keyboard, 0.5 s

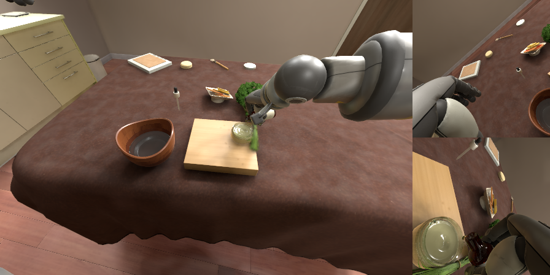R 145 295 344, 27 95 13, -43 -1 90, 14, tips 13 20 104, 17 47 106, 3 47 106, -11 53 102, -24 52 92. L -260 24 239, 0 100 0, -8 0 -100, 81, tips 13 10 103, 18 -89 104, 3 -90 105, -11 -90 102, -24 -88 86. Camera 384, 0 74 67, 100 0 0

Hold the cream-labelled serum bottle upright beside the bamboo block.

R> x14
